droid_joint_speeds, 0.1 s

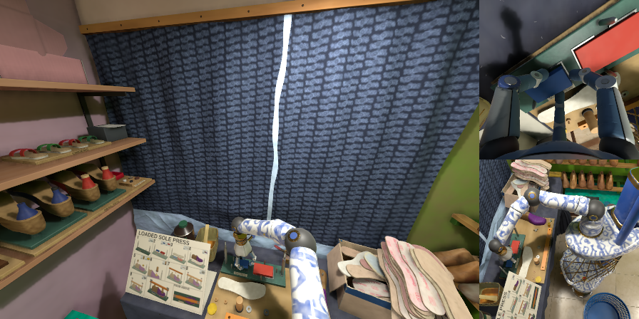R joints 31 76 58 76 110 -70 33, 604 -31 811, -6 -12 -99, -100 -7 7, 38, tips 0 -28 146, 23 13 146, -23 14 147. Torso joints 570. Base. Head -13 21. Camera 31 130 1633, 91 -21 -36, -22 -97 0

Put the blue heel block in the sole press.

[-0.04, 0.04, -0.05, -0.03, -0.03, 0.01, 0.05, 0.83, 0.000, 0.000, 0.000, 0.000, 0.000, 0.000, 0.000, 0.000, 0.000, 0.000, 0.000, 0.000, 0.00, 0.00, 0.00]
